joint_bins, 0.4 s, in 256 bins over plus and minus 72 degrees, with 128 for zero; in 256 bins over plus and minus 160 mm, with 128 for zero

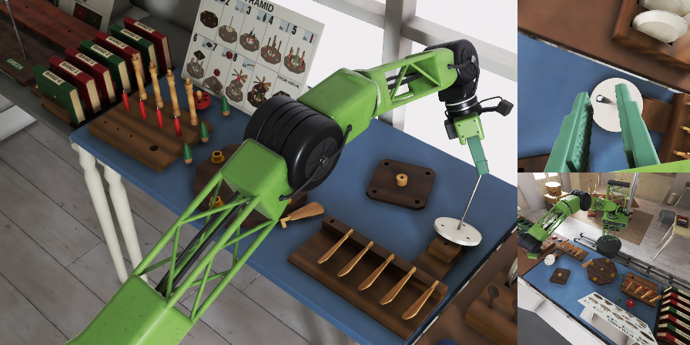R joints 17 62 44 -32 79 -120, 1044 -440 919, -22 -47 -85, -90 -25 37, 24. Torso joints 557. Base. Camera -95 -574 1950, 63 37 -68, 46 -89 -6

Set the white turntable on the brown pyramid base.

128 128 129 128 127 128 60 128 128 128 128
